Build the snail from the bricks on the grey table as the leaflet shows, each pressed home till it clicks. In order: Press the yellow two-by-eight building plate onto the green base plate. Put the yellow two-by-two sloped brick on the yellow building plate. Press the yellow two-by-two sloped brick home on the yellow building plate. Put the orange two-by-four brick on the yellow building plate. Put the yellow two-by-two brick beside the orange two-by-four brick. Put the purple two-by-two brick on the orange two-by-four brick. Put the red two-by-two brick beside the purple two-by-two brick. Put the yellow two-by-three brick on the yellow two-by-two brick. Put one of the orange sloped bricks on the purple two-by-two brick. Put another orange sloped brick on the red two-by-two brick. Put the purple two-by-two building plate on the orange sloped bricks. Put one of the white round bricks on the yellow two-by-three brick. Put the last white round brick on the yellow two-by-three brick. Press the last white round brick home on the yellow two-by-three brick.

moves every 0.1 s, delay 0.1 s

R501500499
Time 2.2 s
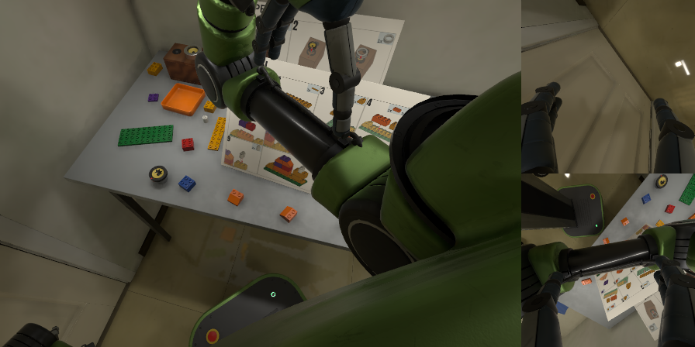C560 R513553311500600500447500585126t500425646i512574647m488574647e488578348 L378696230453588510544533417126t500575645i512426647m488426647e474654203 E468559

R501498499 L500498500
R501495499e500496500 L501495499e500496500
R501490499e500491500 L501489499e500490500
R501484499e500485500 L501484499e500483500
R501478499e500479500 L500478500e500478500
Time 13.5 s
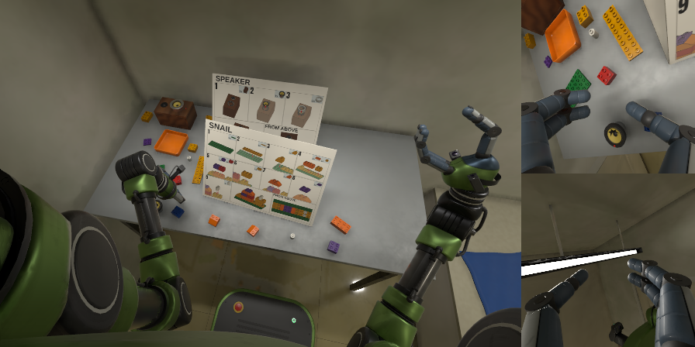C559 R591598337453444568421561496056t500463645i512536647m488536647e556658231 L422700360484586548569544443044t500531629i512470631m488470631e448658261 E512559

R524547538461528511500 L501505525495487490500
R522547533460526508500 L501505524494487491500
R518544524462522504500 L501505521494489492500
R515539516466519502500 L502504519494490493500
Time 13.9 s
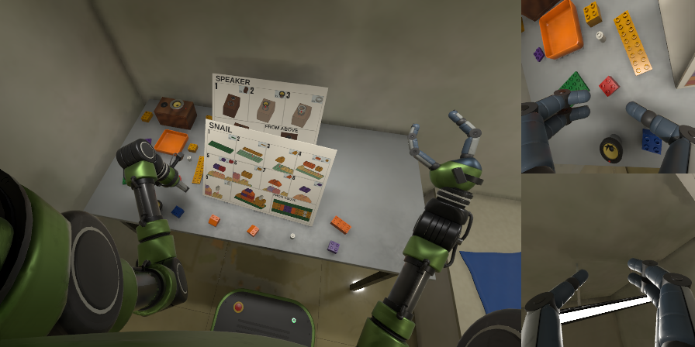C559 R599614348479477595415552494056t500463645i512536647m488536647e552658223 L423702367487591540581533451044t500531629i512470631m488470631e445657271 E512559

R512536510469516501500 L502503517494491493500
R511541505466514500500 L503503518494490493500
R509549500461513500500 L503504519493489493500
R506557492455511499500 L505505520491488492500
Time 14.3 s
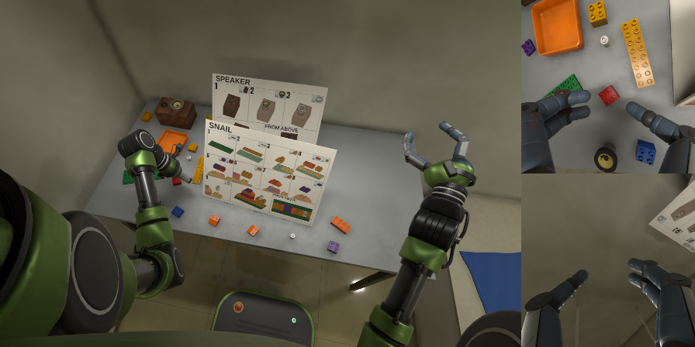C559 R603629351496514599413549489056t500463645i512536647m488536647e551657221 L424703373490594532588524459044t500531629i512470631m488470631e442655280 E512559

R503561484453509498500 L506505521490488492500
R500563474451507498500 L508505520490488492500
R497564467450504498500 L510505519490488493500
R494563460450501499500 L512506517490487494500
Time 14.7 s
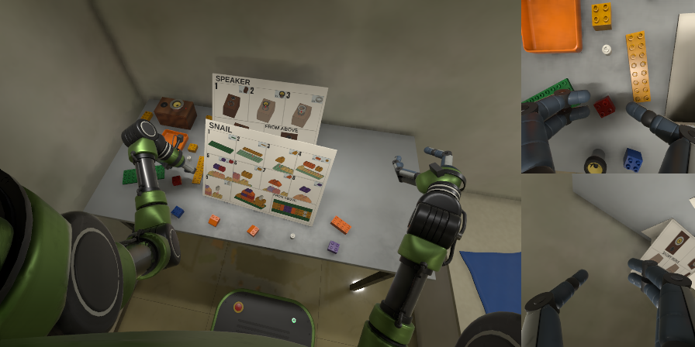C559 R603648344503557582413542474056t500463645i512536647m488536647e553657222 L426705379494598521594513468044t500531629i512470631m488470631e439651290 E512559

R492562456451498500500 L514506516490487495500
R490560452452496502500 L516507514489487495500
R489559450452494503500 L517507513489487495500
R489552452456493504500 L517508510490488496500
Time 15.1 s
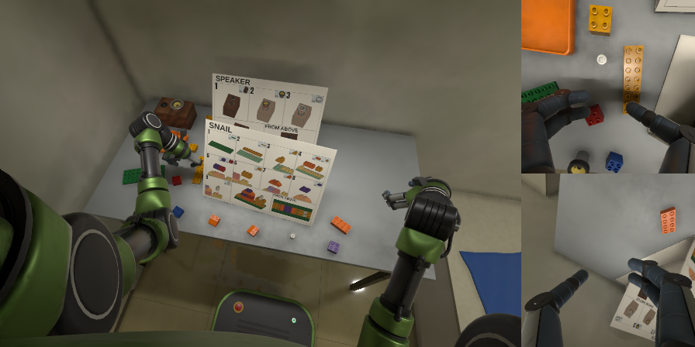C559 R600669329501591542414522454056t500463645i512536647m488536647e554658225 L431708383497600508598504481044t500531629i512470631m488470631e438647299 E512559

R490544457461493505500 L517507508492489497500
R492534466469494505500 L514507504494492498500
R494524475477495505500 L511507501497495499500
R497514484486497503500 L508505499
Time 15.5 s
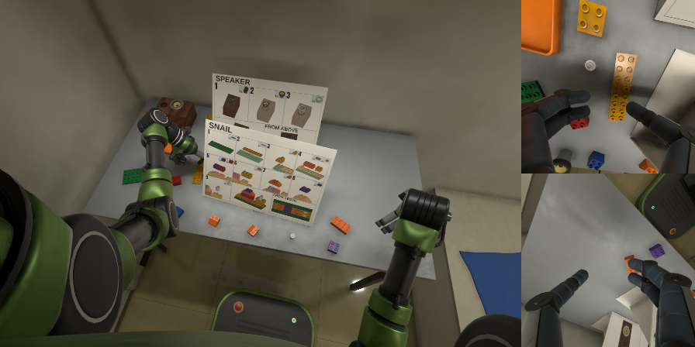C559 R597682316495600505417498444056t500463645i512536647m488536647e556658229 L435710385500600500600500490044t500531629i512470631m488470631e438645303 E512559

hold
hold
hold
hold
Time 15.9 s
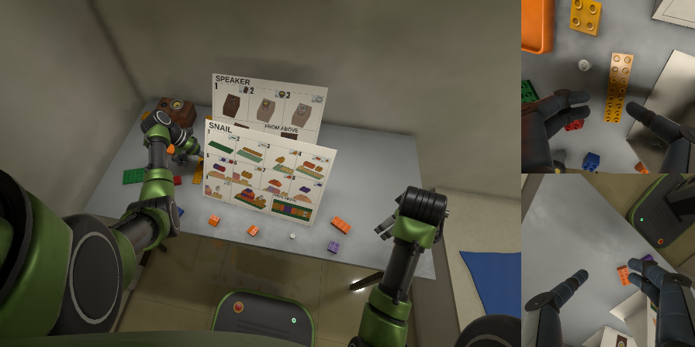C559 R597683314493600499418494443056t500463645i512536647m488536647e557658230 L436711385500600500600500491044t500531629i512470631m488470631e439645303 E512559

R500500500
hold
hold
hold
L500499498
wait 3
L507506498500501500500
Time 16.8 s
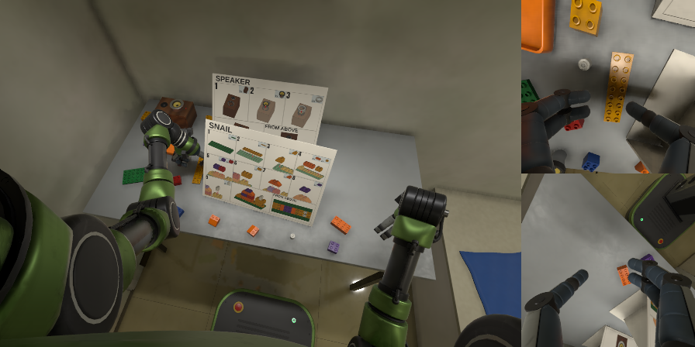C559 R597683314493600499418494443056t500463645i512536647m488536647e557658230 L436711385500600500600500491044t500531629i512470631m488470631e439645303 E512559

L513514497500503500500
L514519496
L509519497
L504517498
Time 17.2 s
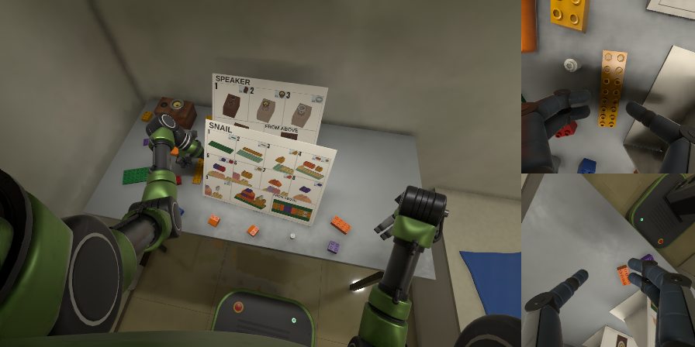C559 R597683314493600499418494443056t500463645i512536647m488536647e557658230 L440717384500600500599500489044t500531629i512470631m488470631e440645303 E512559

L501514499
L500511499
L500507500
hold
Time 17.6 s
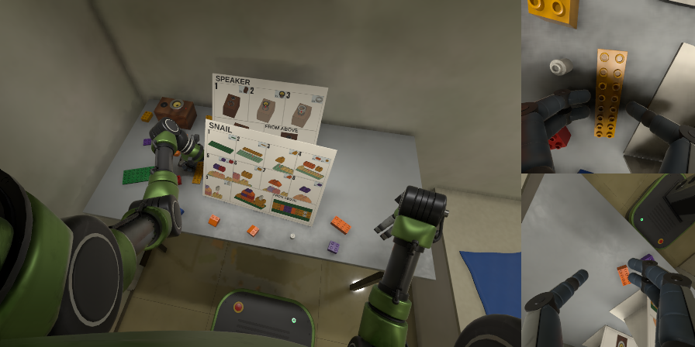C559 R597683314493600499418494443056t500463645i512536647m488536647e557658230 L440721384500600500599500488044t500531629i512470631m488470631e440645304 E512559

L500501499
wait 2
Lt500495500i500505500m500505500
hold
Li500505500m500505500
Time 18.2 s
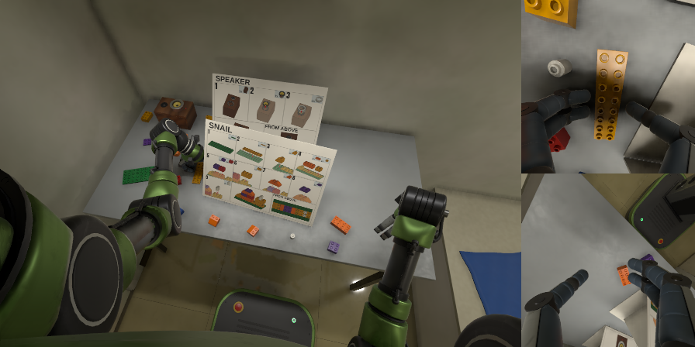C559 R597683314493600499418494443056t500463645i512536647m488536647e557658230 L440721384500600500599500488038t500528629i512473631m488473631e440645304 E512559

Lt500495500i500505500m500505500
Lt500495500i500505500m500505500
Li500505500m500505500
L500500499t500496500i500505500m500505500
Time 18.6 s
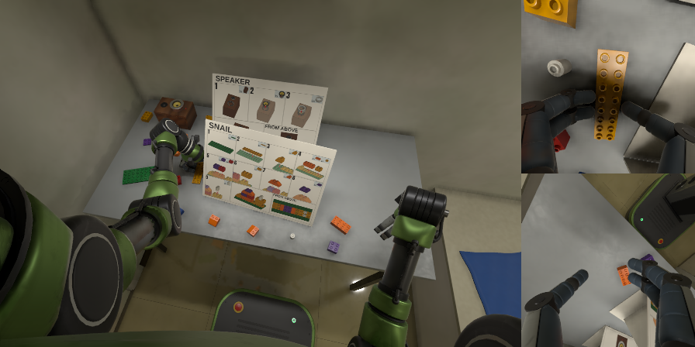C559 R597683314493600499418494443056t500463645i512536647m488536647e557658230 L440721384500600500599500488029t500524629i512478630m488478630e440645304 E512559

Lt500500501i500501500m500501500
Lt500497499i500502499m500502499
hold
Lt500496499i500503499m500503499
Lt500496499
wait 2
L500499499
L500498499
hold
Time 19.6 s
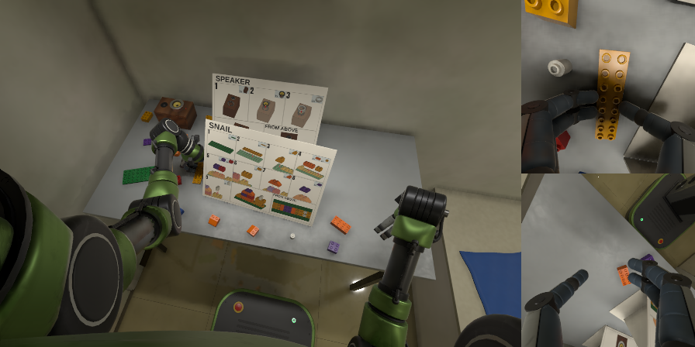C559 R597683314493600499418494443056t500463645i512536647m488536647e557658230 L440721384500600500599500488024t500521629i512480630m488480630e440645304 E512559

L500498499
L500498499
hold
L500498499t500497499i500503499m500503499
